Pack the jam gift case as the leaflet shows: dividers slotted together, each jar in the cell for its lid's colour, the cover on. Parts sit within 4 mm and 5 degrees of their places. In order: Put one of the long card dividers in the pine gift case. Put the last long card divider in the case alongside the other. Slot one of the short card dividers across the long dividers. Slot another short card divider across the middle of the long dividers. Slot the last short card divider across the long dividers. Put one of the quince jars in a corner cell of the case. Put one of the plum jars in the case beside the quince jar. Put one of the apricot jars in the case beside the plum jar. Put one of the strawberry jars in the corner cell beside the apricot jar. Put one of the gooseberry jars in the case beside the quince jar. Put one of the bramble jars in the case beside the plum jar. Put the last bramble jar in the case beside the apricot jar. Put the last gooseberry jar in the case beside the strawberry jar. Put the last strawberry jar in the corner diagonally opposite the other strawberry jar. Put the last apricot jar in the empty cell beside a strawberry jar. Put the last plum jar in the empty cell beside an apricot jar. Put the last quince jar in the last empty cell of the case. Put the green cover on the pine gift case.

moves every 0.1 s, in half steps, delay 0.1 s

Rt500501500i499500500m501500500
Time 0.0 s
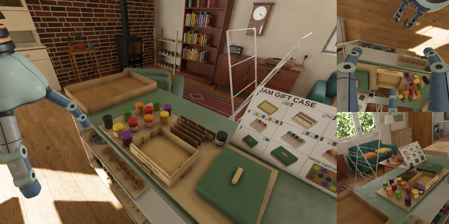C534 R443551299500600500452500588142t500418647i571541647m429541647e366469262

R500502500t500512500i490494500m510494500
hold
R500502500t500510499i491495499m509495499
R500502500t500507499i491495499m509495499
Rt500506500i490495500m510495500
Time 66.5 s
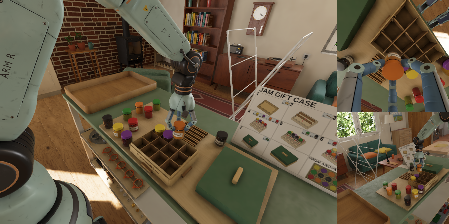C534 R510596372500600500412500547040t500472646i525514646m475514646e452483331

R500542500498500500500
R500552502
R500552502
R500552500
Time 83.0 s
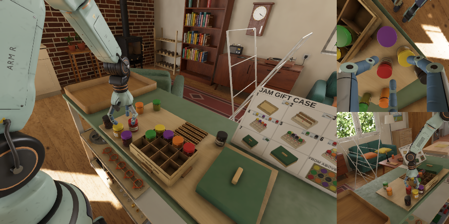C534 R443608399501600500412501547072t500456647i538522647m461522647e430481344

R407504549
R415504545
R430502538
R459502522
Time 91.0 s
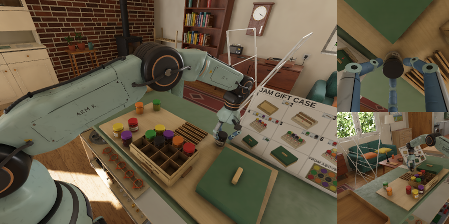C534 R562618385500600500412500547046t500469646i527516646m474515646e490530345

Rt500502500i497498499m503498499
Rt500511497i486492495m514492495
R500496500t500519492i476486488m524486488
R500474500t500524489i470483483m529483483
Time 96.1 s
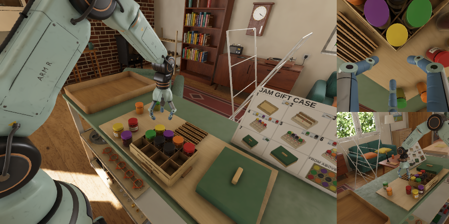C534 R490608414500600499412500547072t500456647i538522647m462522646e452496355

R480502601
R480502601
R480504599
R480504601502500498500
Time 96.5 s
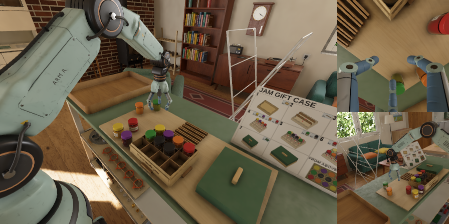C534 R485608436499600499412500547072t500456647i538522647m462522646e451508367

R482502599
R483502591
R485504577
R491502546
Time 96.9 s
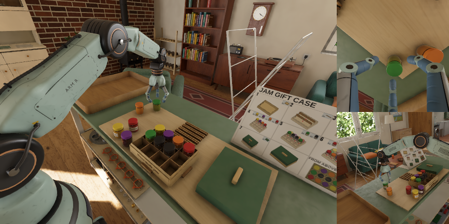C534 R482609454500600499412501547072t500456647i538522647m462522646e450520376

hold
hold
hold
R500522498t500506500i495497500m505497500
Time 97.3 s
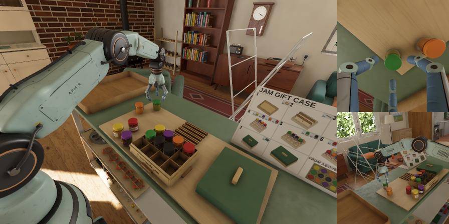C534 R481609458500600500412500547072t500456647i538522647m462522646e449526380

R500542498t500512500i489494500m510494500
R500542498t500512500i489494500m510494500
R500530498t500512500i489493499m510494500
R500518498t500503499i495497498m504498499
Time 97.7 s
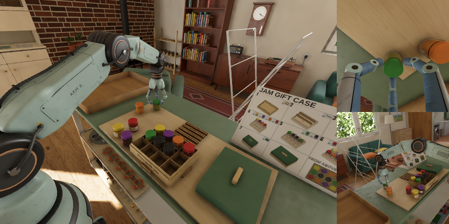C534 R481617457500600500412500547047t500469647i527516647m472516647e450528381

Rt500511496i485491494m514492495
Rt500518493i477487489m523487489
R500500500t500523490i472484485m529484484
R500494500m529484484
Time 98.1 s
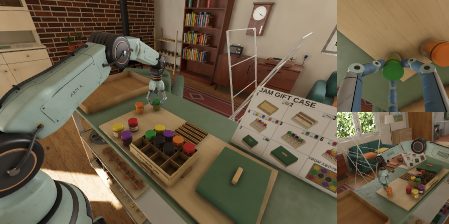C534 R481617457500600500412500547040t500473646i524514645m474515646e450528381

R500474502t500521491m528484485
R500446502t500520491i474486486m527484486
R500418500i475486487m526485487
R500404494
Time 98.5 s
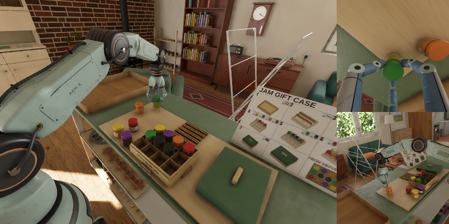C534 R481610458500600500412500547040t500473645i524514645m475514646e449526380

R508416466t500519492i475487488m525485487
R518442435
R525468411i476487488
R528488401
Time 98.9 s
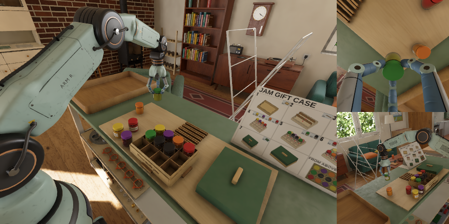C534 R484594448500600500412500547040t500473645i524514646m474514646e449513373

R528498397t500518492
R528500397
R528502399
R530502400
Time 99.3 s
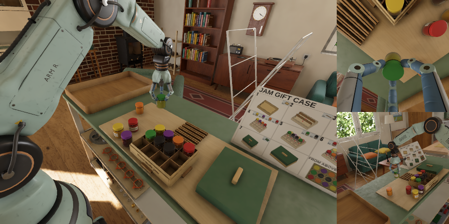C534 R490594426500600501412500547040t500473645i524514646m475514646e450498358

R530500398
R528500399
R526500399
R528500399
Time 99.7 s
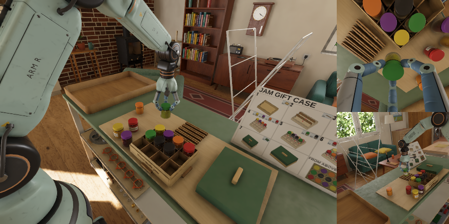C534 R497594404500600501412500547040t500473645i524514646m475514646e450489346

R530500400
R528500399
R528500399
R528502399
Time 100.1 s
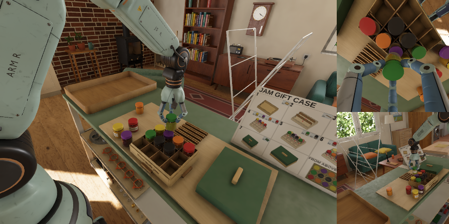C534 R504595379500600501412500547040t500473645i524514646m475514646e449482333

R528502399
R528500399
R525500407
R520502423
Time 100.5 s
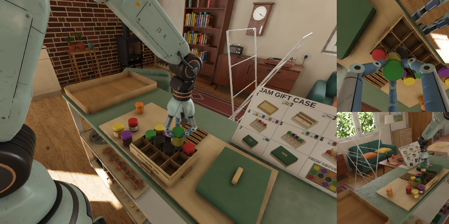C534 R509595359500600500412500547040t500473645i524514646m475514646e449480326

R513500455
hold
R502498500
hold
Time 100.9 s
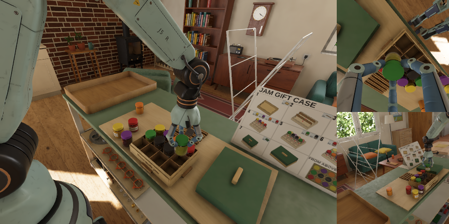C534 R511595351500600500412500547040t500473645i524514646m475514646e449479323

R500504500
R498522500500500502500
R498542500
R500550500
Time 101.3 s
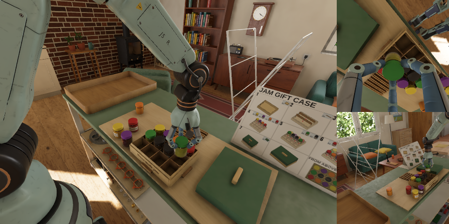C534 R511600351499600500412500547040t500473645i524514646m475514646e452481324

R500552500
R500552500i476488488
R500550500500500500500
R500540500
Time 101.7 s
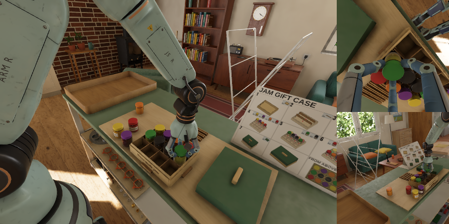C534 R511611351499600500412499547040t500473645i524514646m474514646e457484327

R500528500
R498514500
hold
hold
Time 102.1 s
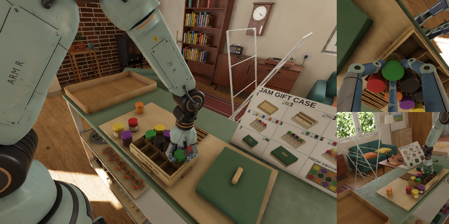C534 R511616351499600500412500547040t500473646i524514646m474514646e461487329

Rt500514495i481491492m519489491
R500500500t500505499i493497498m507496498
Rt500499500i501500500m499500500
R500496500t500497500i503501500m498501500
R500476502t500495500i504502500m496502500
R494456508500502500500t500485500i513508500m488507500
R466460532500506500500i511507500m490507500
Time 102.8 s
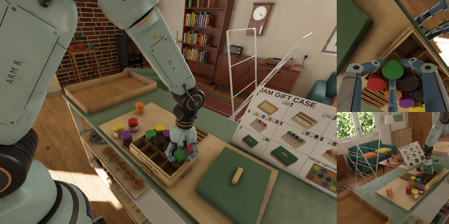C534 R511614351499600500412500547047t500469646i527515646m472516646e459486328

R439474559500508500500t500491500i508505500m493505500
R428490570500510500500
R426498574500510500500
R424502574500510502500
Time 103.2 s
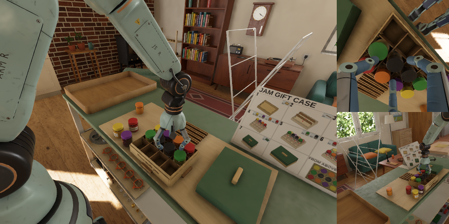C534 R498607364500600499415500553071t500456646i538522646m462522646e449481331

R424502574502510502500
R426504574502510500500
R426504574502510500500
R426502574502510502500
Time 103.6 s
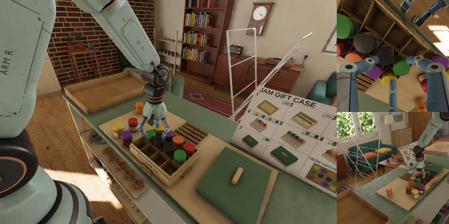C534 R481608380500600499420501559071t500456646i538522646m462522646e443481336

R426502574502510502500
R426502574500510500500
R426502574500508500500
R430504568502508502500
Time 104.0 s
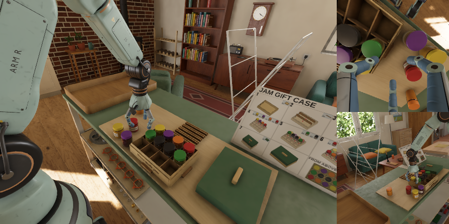C534 R465608396501600499424501565071t500456646i538522646m462522646e438483344

R443502557502508502500
R468502534
R489500511
R500500500
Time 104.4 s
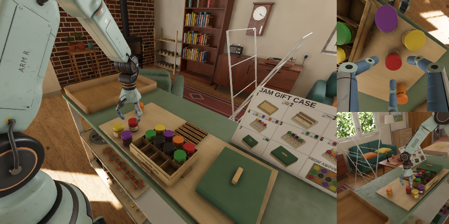C534 R454609406500600500427500568071t500456646i538522646m462522646e436485348

hold
R500504500t500505500i495497500m505497500
R500522498t500511500i490494500m510494500
R502542498t500511500
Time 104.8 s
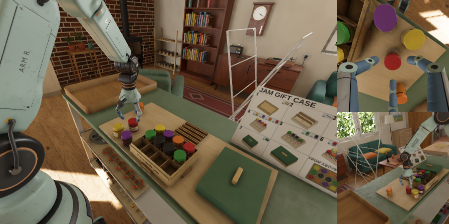C534 R454609406500600500427500568066t500459646i536521646m464521646e436485349

R502542498t500511500i490494500m510494500
R500532500t500502500i497498500m503498500
R500516500t500510498i487492496m513492496
Rt500501500i498499500m502499500
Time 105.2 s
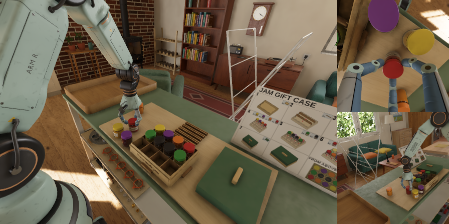C534 R455617406500600500427500568045t500469646i526515646m474515646e438488353

Rt500510497i487493495m513493495
Rt500519492i476486488m523487488
R500498500t500523490i471483484m528484484
R500476500i473484485m527485486
R500448500t500521491m526486486
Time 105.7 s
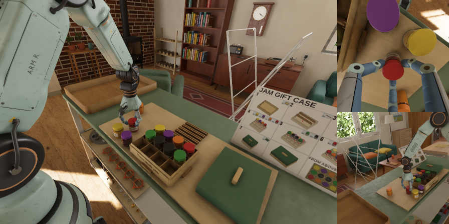C534 R455616406500600500427500568040t500472646i524514646m476514645e437487352

R500422500i474485486
R502406496500496500500t500520491m525486487
R511416475500490500500
R523436447500486500500t500520492i475485487
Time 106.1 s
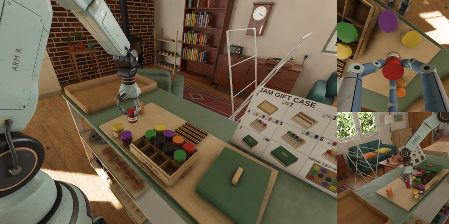C534 R456598403500600500425500566040t500472645i524514646m476514645e433480340

R532468424500484500500
R537492410498482500500
R539504408498482500500
R539506410500484500500t500519492m524487488
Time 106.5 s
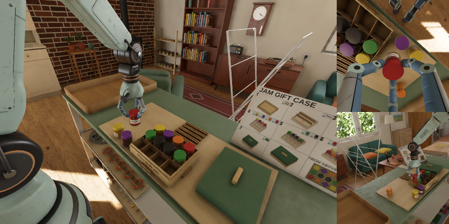C534 R464594385500600501417499555040t500472646i525514646m476514645e432475327

R535504416500486500500
R530504428498488498500
R519502457498492498500
hold
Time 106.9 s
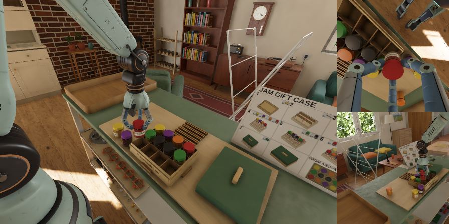C534 R470595370500600501412499548040t500472646i525514646m476514645e430473321

R500500500
R500500500498500500500
R500500500
R500504500
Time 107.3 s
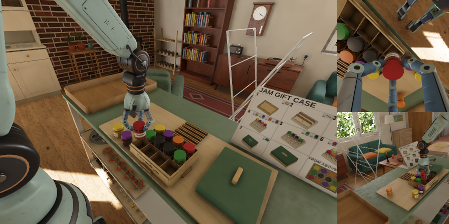C534 R470595370500600500412500548040t500472646i525514646m476514645e430473321

R500522500498500500500
R500542500498500502500
R500550500498500502500
R500552500
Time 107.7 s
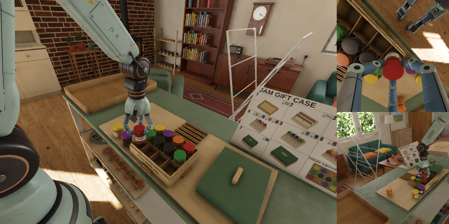C534 R470603370499600499412500548040t500472646i525514646m476514645e435475326

R500552500
R500550500
R500540498
R498528498
